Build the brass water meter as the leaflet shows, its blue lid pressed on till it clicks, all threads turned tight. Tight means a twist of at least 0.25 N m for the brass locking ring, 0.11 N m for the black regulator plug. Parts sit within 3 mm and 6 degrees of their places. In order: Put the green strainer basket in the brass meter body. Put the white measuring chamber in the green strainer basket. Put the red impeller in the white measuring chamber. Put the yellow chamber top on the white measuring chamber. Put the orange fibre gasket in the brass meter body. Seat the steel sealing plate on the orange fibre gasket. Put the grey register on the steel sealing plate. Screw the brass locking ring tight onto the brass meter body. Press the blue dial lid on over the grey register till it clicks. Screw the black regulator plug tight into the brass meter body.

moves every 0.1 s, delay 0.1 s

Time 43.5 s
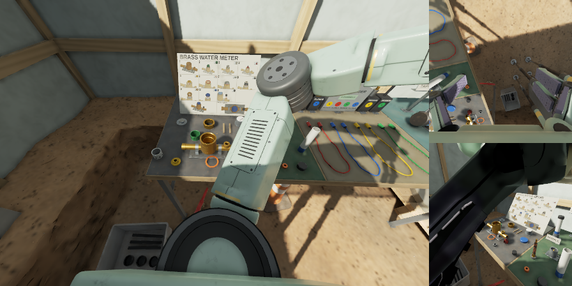C550 R605558267503600494474495403120e536536318

hold
R497499502500497500500
R492498506500493500500
R484499513501489501500
R476502519501485501460
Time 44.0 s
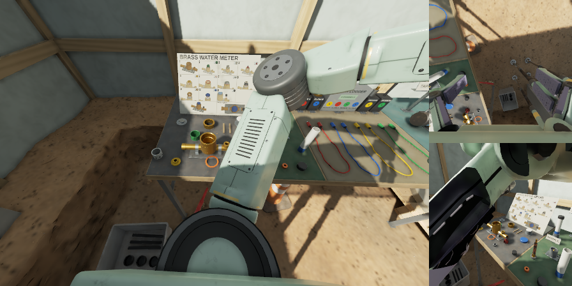C550 R603558269504600495481495402120e534536319

R467506526500483501460
R461508531500483501460
R456510534500482502460
R455512535501482502461e447512514
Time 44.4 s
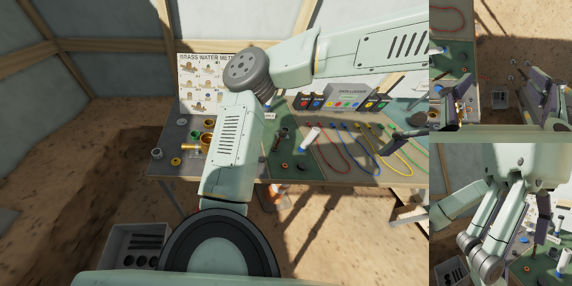C550 R587561282503600496507496400094e514537326

R455513536501482502500e443510509
R455513535500483501500e436501500
R455513535500482502500e435500495
R455513534501482502500e442507494
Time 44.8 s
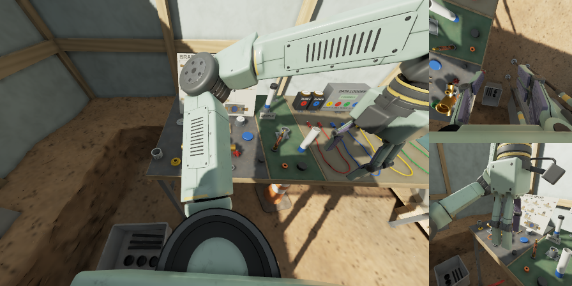C550 R570566294503600497529497404064e495540328

R456514535501483502500e442505488
R456514535501483501500e441502482
R456513534500482501500e446506481
R456514534500482501500e448503476
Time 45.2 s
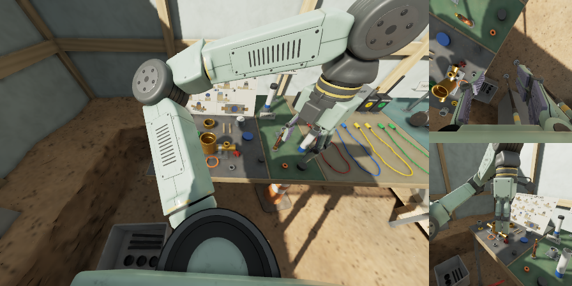C550 R552571309502600499552498415064e470541324

R456515535500483501500e452500472
R455515535501482502500
R456515534501482501500
R456516535501482501500e465505473
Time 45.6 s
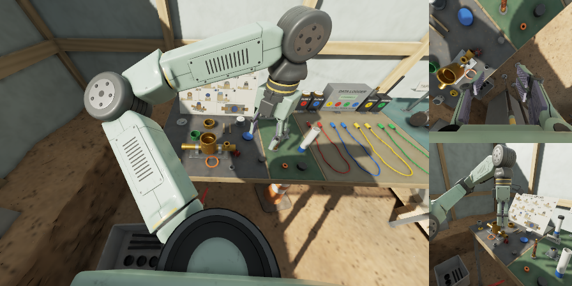C550 R534577323501600499572499431064e450543314

R456516534500483501500e469498470
R456516534501483501500
R456516535501482501500
R457517534501482501500
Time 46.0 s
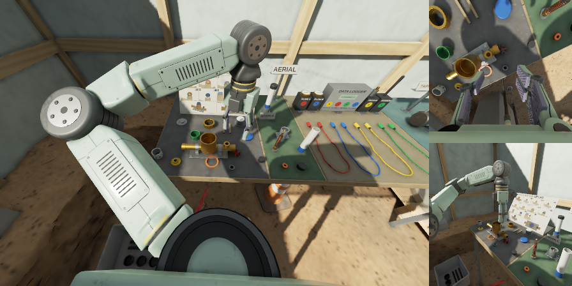C550 R516584337501600500587499450064e437545303

R456517534500482501500
R456518534500482500500
R457519534501483500500
R458519534501483501500
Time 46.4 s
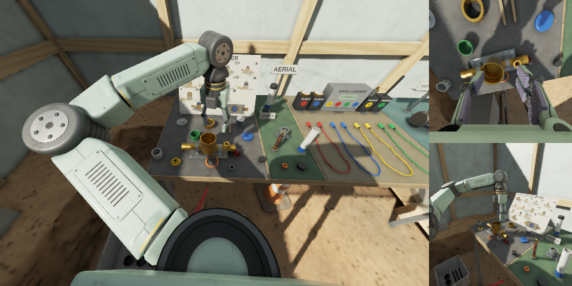C550 R498591351501600499597499474064e430550297

R460519532501482501500
R464519529501482500500
R470519524501484500500
R477517519501487501500
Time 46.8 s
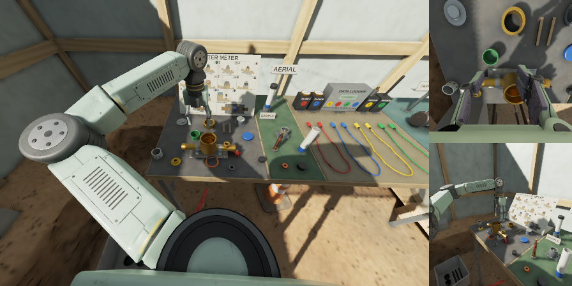C550 R482599364501600500600499499064e427554294

R486515512500492501500
R494512506
R500508502
R501503500501500500500
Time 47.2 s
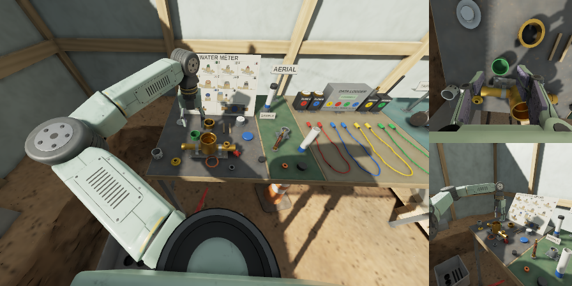C550 R477605368500600499600500509064e427557294

hold
R500500500
hold
R500503500
R500506499
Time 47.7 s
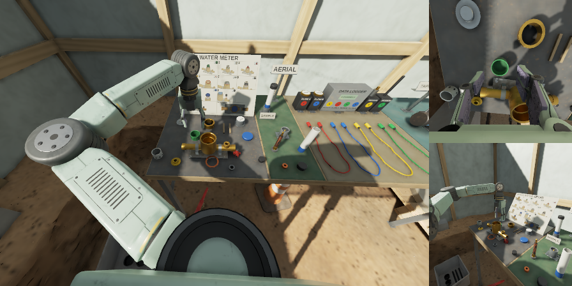C550 R477606368500600500600500509064e426557294

R499511498
R499515498
R499515499
R500511500
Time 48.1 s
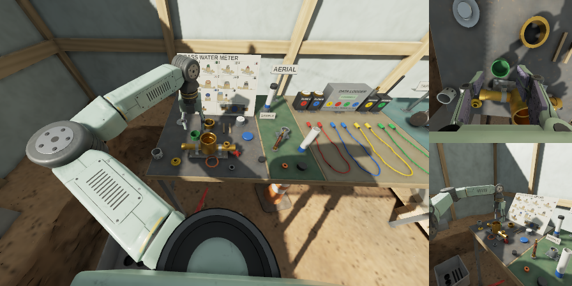C550 R477611367500600500600500509064e425560294

R500506500
hold
hold
R500501500
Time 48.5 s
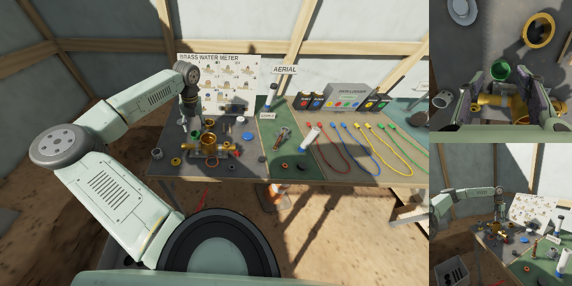C550 R477613367500600500600500509064e425560294

R500504500
R500508499
R500512499
R500513500
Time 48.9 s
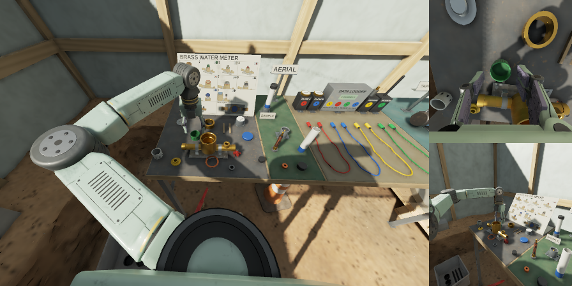C550 R477615367500600500600500509064e425561294

R500510500
R500506500
R500503500
hold
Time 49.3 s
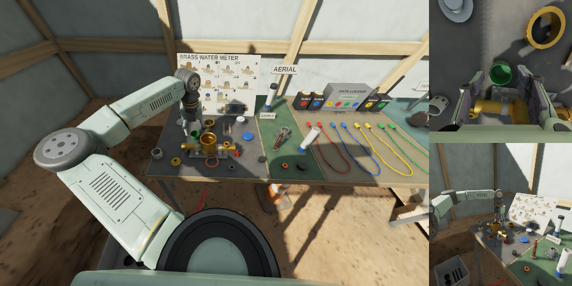C550 R477619367500600500600500509064e425563294

hold
R500500500500500500480
hold
hold
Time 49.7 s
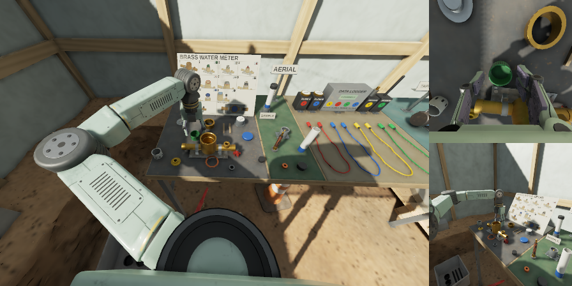C550 R477619367500600500600500509061e425563294

hold
hold
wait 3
R500493500
R500486500
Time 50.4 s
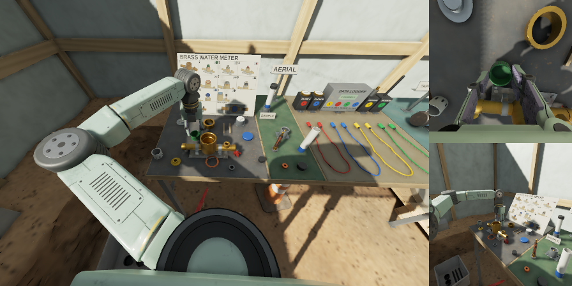C550 R477619367500600500600500509045e425563294

R501475498
R504466495e502487499
R509458488
R515456481
